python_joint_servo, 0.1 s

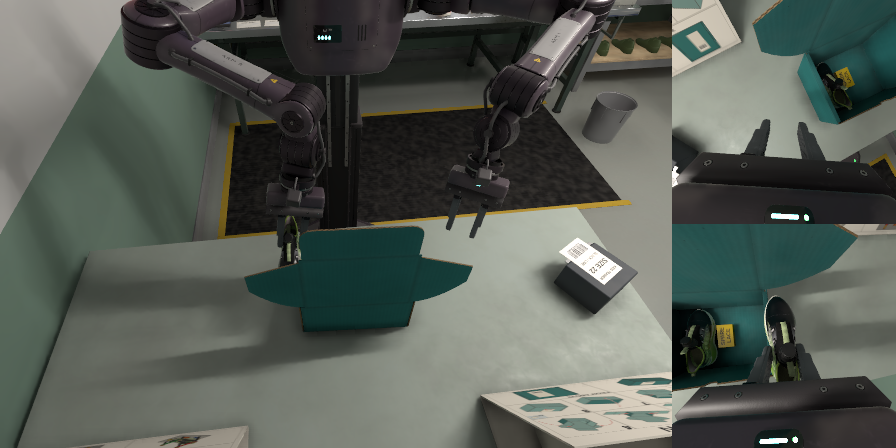R joints 97 26 -110 97 -76 -17 160, 535 -131 186, 31 -17 -94, -1 -98 17, 33. L joints 91 61 -101 107 -59 -9 104, 532 228 201, 32 -18 -93, -50 -87 0, 39. Torso joints 876. Base. Camera 1066 -61 839, -66 3 -75, 5 100 -1
right.servo_j([1.688, 0.455, -1.916, 1.695, -1.322, -0.292, 2.790])
right.gripper.move(0.033)
left.servo_j([1.589, 1.059, -1.761, 1.868, -1.031, -0.149, 1.817])
left.gripper.move(0.039)
torso.move(0.876)
base.move(0.000, 0.000, 0.000)

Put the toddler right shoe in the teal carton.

right.servo_j([1.714, 0.299, -1.941, 1.629, -1.320, -0.243, 2.877])
right.gripper.move(0.000)
left.servo_j([1.591, 1.060, -1.760, 1.869, -1.032, -0.148, 1.818])
